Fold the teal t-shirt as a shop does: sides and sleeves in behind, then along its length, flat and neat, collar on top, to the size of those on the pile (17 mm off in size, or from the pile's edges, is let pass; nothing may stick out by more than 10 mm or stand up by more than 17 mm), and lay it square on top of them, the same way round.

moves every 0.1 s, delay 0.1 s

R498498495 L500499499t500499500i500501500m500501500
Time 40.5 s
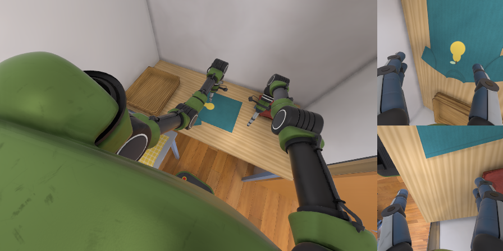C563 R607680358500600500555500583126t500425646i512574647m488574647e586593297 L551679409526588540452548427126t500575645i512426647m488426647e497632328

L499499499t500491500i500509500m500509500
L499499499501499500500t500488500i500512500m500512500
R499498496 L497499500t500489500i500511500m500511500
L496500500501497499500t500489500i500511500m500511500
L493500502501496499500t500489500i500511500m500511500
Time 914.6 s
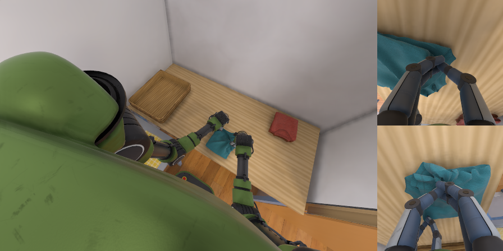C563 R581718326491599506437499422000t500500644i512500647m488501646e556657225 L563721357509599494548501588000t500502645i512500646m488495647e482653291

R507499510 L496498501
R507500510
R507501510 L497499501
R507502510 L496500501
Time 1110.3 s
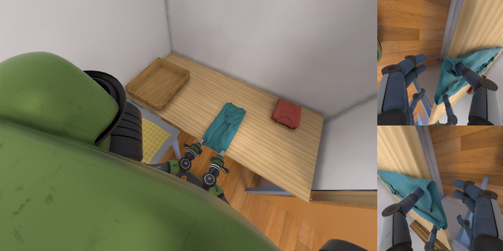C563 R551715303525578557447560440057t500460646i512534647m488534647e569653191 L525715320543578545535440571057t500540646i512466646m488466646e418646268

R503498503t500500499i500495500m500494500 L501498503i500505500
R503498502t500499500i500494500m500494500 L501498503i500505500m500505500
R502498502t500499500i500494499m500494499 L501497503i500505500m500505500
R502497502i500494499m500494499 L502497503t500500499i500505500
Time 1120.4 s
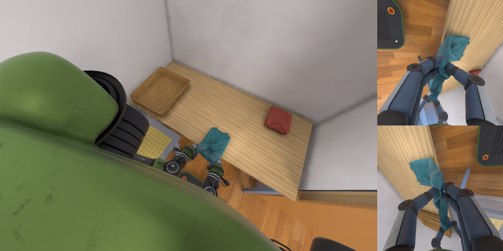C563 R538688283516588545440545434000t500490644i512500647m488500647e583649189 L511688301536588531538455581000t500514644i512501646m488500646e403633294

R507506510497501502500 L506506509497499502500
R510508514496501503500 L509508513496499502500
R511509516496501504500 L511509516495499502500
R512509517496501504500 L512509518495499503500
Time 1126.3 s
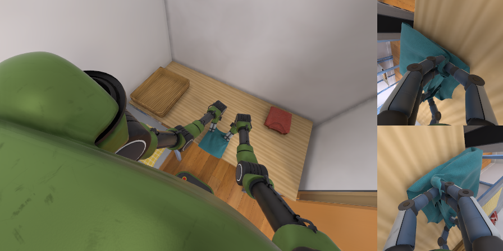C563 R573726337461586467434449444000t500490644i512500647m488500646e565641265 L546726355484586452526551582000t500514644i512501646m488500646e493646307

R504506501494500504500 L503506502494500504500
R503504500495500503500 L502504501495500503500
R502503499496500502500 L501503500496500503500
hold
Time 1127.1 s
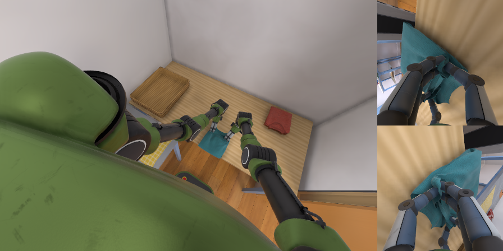C563 R574729337456580459438440450000t500490644i512500647m488500646e570630278 L547729355479580444523560577000t500514644i512501646m488500646e500639315

hold
hold
R499498498
R499497497
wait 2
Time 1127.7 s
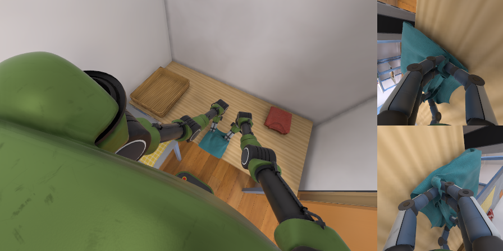C563 R574729337456580459438440450000t500490644i512500647m488500646e569631277 L548729355479580444523560577000t500514644i512501646m488500646e500639315

hold
hold
R501499499t500520489i500483490m500483490 L499498500m500517490
R502499500t500513493i500491494m500491494 L500497502t500486493i500508494m500509494
R502498500t500500499i500507499m500508499 L500496502500499499500t500497499i500493499m500493499
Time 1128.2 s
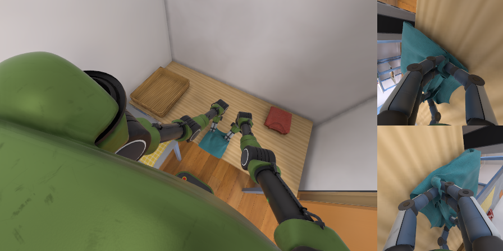C563 R574729337456580459438440450000t500490644i512500647m488500646e569631277 L548729355479580444523560577000t500514644i512501646m488500646e500639315

R502496500500500501500t500491502i500518501m500518501 L500496502t500506501i500483500m500483500
R502495500t500488502i500518500m500515500 L500496502t500508502i500481501m500482500
R502495501t500489502i500514500m500514500 L500496502500500500500t500509502i500484501m500484501
R502496500t500495501i500506500m500507500 L500496502t500504501i500493501m500493501
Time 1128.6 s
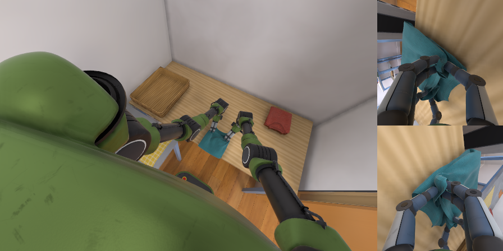C563 R575728338456580459438440450012t500484645i512514647m488513646e570629279 L548728356480580444522560577013t500517645i512487646m488487646e500639315

R502496500t500499500 L500496501t500501500m500499500
L500497501t500499500i500501500m500501500
Ri500499500
R500496499501500499500 L501497500
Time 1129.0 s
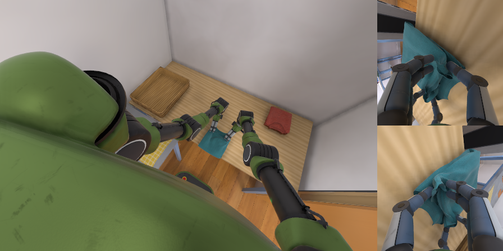C563 R576727338455580459438440450023t500480645i512520647m488519646e571628280 L548727357480580444523560577023t500521645i512480647m488480646e501638316

R501494501 L502495502502500499500
R503490504503500498500 L504490505504500498500
R505486507505500496500 L505486507505500497500
R504483504508500495500 L504483505507501495500
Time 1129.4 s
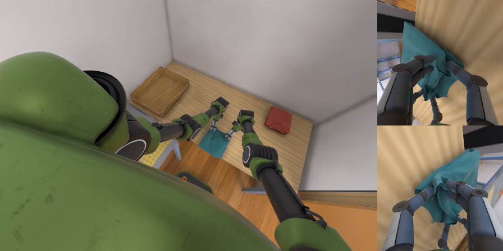C563 R577726340456581460437441449022t500480645i512519646m488519646e570629278 L549726358480581445523558578022t500520645i512481647m488481646e500638316

R502480501510499494500 L501480502509501494500
R500478496511499494500 L498478498510501493500
R498477494511499494500 L496477496510501492500
R498477493511499494500 L495477495510502492500
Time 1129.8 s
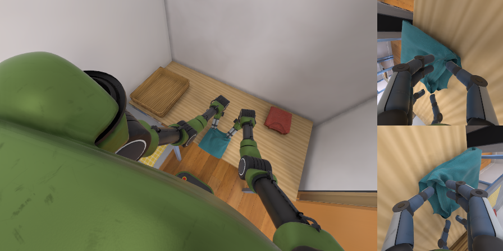C563 R578720341462587469434451443022t500480645i512519646m488519646e567640266 L550720360486587454527549583022t500520645i512481647m488481646e494644309

R498478494510498494500 L495479495510502492500
R498483495508498495500 L496483497508502494500
R499488496506499497500 L497489498505501496500
L499494499
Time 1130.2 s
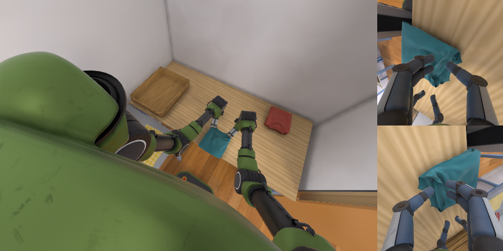C563 R578713340470593480432464436022t500480645i512519646m488519646e563647256 L549713359493593465533535587022t500520645i512481647m488481646e487650301

hold
R500499499500500500500 L500498499
hold
hold
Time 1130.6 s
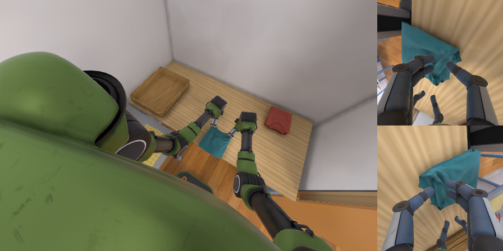C563 R578711339471594482432466435022t500480645i512519646m488519646e563648253 L548711359495594466534533588022t500520645i512481647m488481646e485651300

hold
hold
R499500499
hold
R500500500
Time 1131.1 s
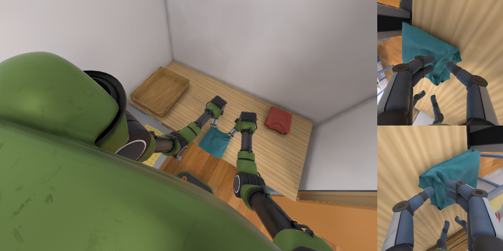C563 R578711339471594482432466435022t500480645i512519646m488519646e563648253 L548711359495594466534533588022t500520645i512481647m488481646e485651300

hold
hold
hold
R498500498
R497500498 L499500499
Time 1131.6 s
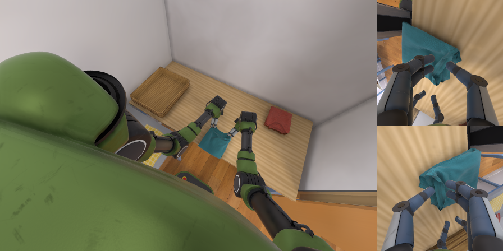C563 R578711339471594482432466435022t500480645i512519646m488519646e563648253 L548711359495594466534533588022t500520645i512481647m488481646e485651300

R493502497 L497499499
R489503497501501500500 L495499498501500499500
R483505496501501501500 L492498498
R479506496501502501500 L490499498501500498500
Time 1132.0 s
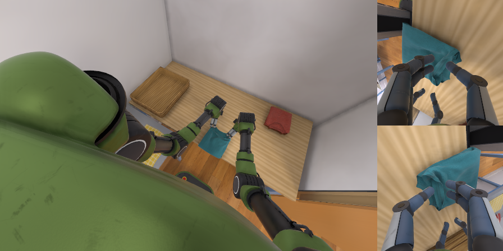C563 R575712339471594483431467435022t500480645i512519646m488519646e562648252 L547711359495594467534533588022t500520645i512481647m488481646e485651299

R476508495501502502500 L488499498
R475509494501502502500 L488499499501499498500
R474509494501502502500 L488498499
R475509494501502502500 L489499498501499498500
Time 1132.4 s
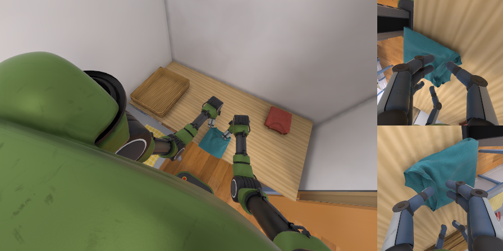C563 R567715338468594485431466436022t500480645i512519646m488519646e560650250 L544711359498595468534531589022t500520645i512481647m488481646e482652297

R476511496 L489498498
R480513499501501501500 L488499497501500498500
R485516505501501501500 L487499497502500498500
R491518510 L487499496503500498500
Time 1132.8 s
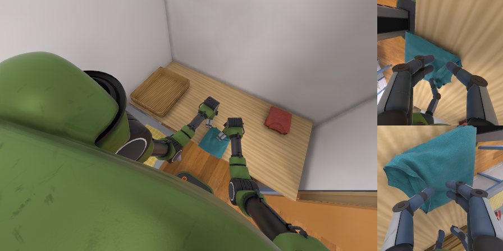C563 R559720337467593486430466437022t500480645i512519646m488519646e557651248 L540711359500595469535530589022t500520645i512481647m488481646e479654295

R499517515 L488500495503500498500
R505514517 L490500494503500498500
R509508517 L492501493503500498500
R510502515501500499500 L494501492503500498500
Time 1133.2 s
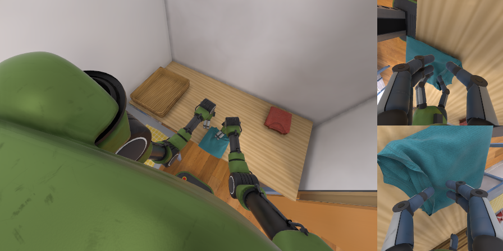C563 R559725342466593486430465438022t500480645i512519646m488519646e558648254 L536711357502596472535526590022t500520645i512481647m488481646e474655290

R508492508503500498500 L496501490504500498500
R506483500504500497500 L498501489504500497500
R503480495505500497500 L498501489504500497500
R501482494 L499500490504500497500
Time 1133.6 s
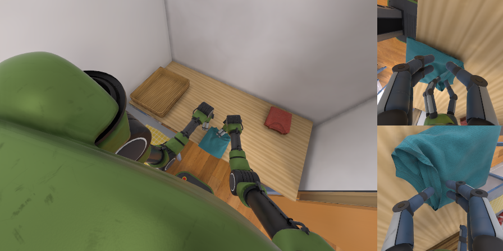C563 R562723345468594489429469437022t500480645i512519646m488519646e558647256 L535711354505597476536520591022t500520645i512481647m488481646e471656285

R501488496502500498500
R501493498501500499500 L500499496
L500500498
hold
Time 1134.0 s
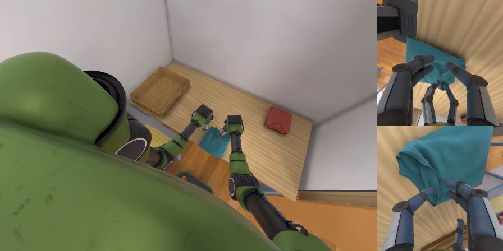C563 R562719344470595492429472436022t500480645i512519646m488519646e558649253 L535711353507598479536517592022t500520645i512481647m488481646e468657283

hold
hold
hold
hold
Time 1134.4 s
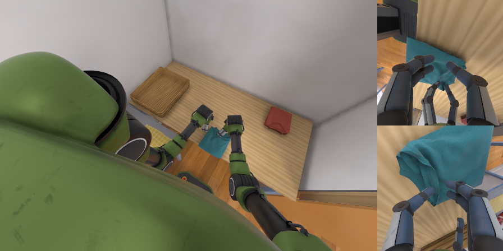C563 R562719344470595492429472436022t500480645i512519646m488519646e558649252 L535712352507598479536517592022t500520645i512481647m488481646e468657282

R499498498501500500500t500495500i500505500m500504500 L500499499501501500500t500505500i500496500m500496500
R499498497502500499500t500491500i500509500m500509500 L499499498t500509500i500491500m500491500
R497497492504500498500 L498499494503501498500m500492500
R496497486505499496500 L496500489505501497500
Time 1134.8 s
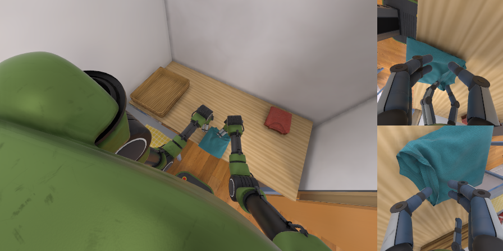C563 R562718344470595493429473435033t500474645i512524646m488524646e558649251 L534711352507598480537516591033t500526645i512476647m488475646e468657282

R493495479508498493500 L494500483509501495500
R491495474510498491500 L493500479511501495500
R490494470512498490500 L492500476512501494500
R490494469512497490500 L492501475512502493500
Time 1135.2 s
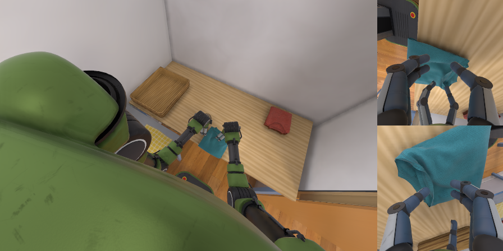C563 R560717337479598502428486432040t500471645i512528646m488528646e555653240 L533712347512599490539505592040t500529645i512472647m488472646e461657274

R491494468512497490500 L491501475513502493500
R490495469513497489500 L491501475513502492500
R490495469513497489500 L491501475513502493500
R490495469513497489500 L491502475512502493500
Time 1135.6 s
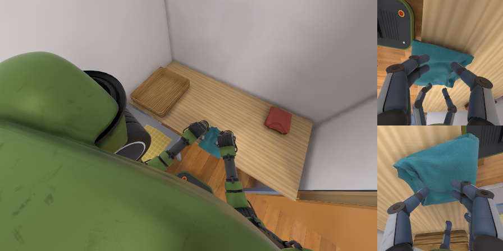C563 R557715327491598516430506429040t500471645i512528646m488528646e554657222 L530712339520598504540487591040t500529645i512472647m488472646e450656264

R490495469513497490500 L492502475513502493500
R491496469513498490500 L492503475513502492500
R491500470513498489500 L492505476514502492500
R492505472513498488500 L492509478514501492500
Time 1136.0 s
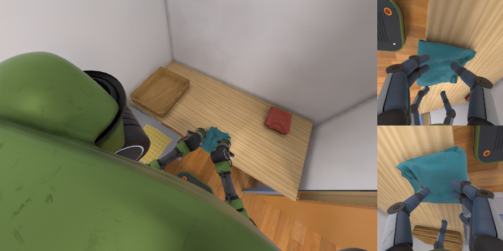C563 R554714317503595531434525429040t500471645i512528646m488528646e556657205 L527713332529594519540470586040t500529645i512472647m488472646e437652257

R493511476514499488500 L494513480515501492500
R495515479515499487500 L496516482515501492500
R496518480515499487500 L497518483516501492500
R496519481515499487500 L498518485516501492500
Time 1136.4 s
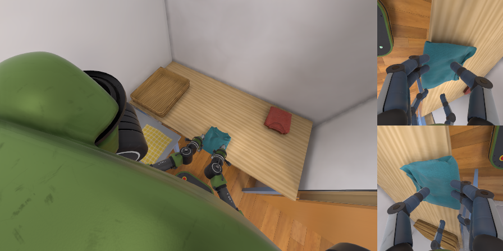C563 R552717309517587547441547435040t500471645i512528646m488528646e562655195 L525718325537586534538452579040t500529645i512472647m488472646e425648258

R497517484513499490500 L498516487515501492500
R497514487511499492500 L499512489512501493500
R498509492507499494500 L500507493508501495500
R499505495505500496500 L500504496
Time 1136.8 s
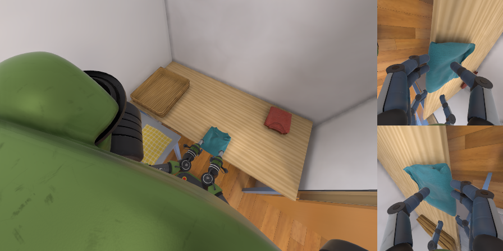C563 R551723304527575560449564443040t500471645i512528646m488528646e567654194 L525723321545575548534436569040t500529645i512472647m488472646e421647268

R500502498 L500502498502500499500
hold
hold
hold
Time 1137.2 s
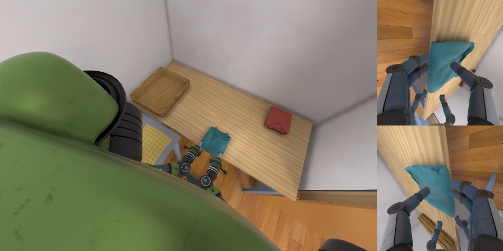C563 R551723304529574561450566444040t500471645i512528646m488528646e567654195 L525724320546574550533434568040t500529645i512472647m488472646e422648269

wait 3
R500500500
hold
hold
R500501500 L500501500
R501503500 L500502500
R501507501 L501506500
R501510501499499500500 L501510501
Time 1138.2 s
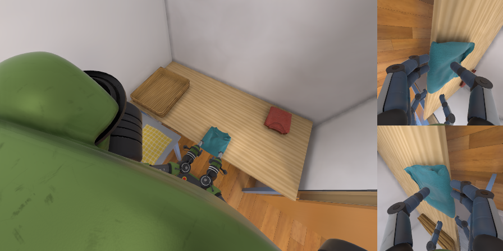C563 R551724304529574561450566444040t500471645i512528646m488528646e567654195 L525724321546574550533434568040t500529645i512472647m488472646e422648269

R501513501 L502513502
R501514502 L502514502
R501514502 L501515501
R500514502 L501515501
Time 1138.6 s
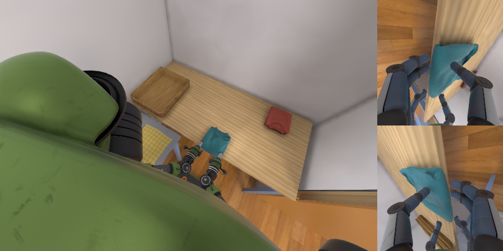C563 R552729305528574561450566443040t500471645i512528646m488528646e565655197 L525729321546574550533434568040t500529645i512472647m488472646e424649269

R500515500 L501514501
R500515500 L501514500
R500514500 L500514500
R500513500 L500513500
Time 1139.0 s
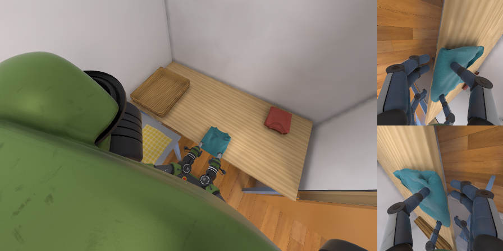C563 R552734305528574561450566443040t500471645i512528646m488528646e564655199 L526734322546574550533434568040t500529645i512472647m488472646e428650269

R501511500 L500510500
R501507500 L500507500
hold
Rt500501500
